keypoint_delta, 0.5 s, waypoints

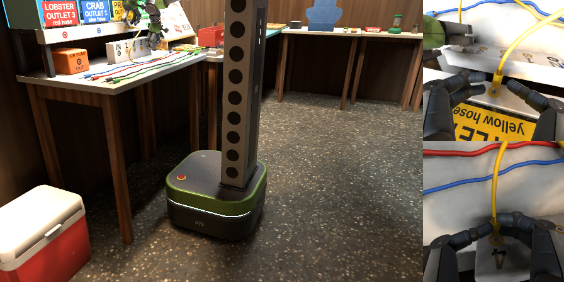R -333 267 1840, -19 98 -8, -32 -14 -94, 5, tips 0 -9 124, 12 12 131, -12 15 130. L -419 138 1737, -12 96 27, -40 21 -90, 32, tips 0 30 132, 12 -20 130, -12 -19 130. Base. Camera 1108, 0 42 91, 100 -1 0

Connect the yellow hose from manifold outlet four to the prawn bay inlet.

R494503502498498495501499504t500518486i500480487m500479487 L497497498507499509497502493t500491498i500500500m500500500 B500500500
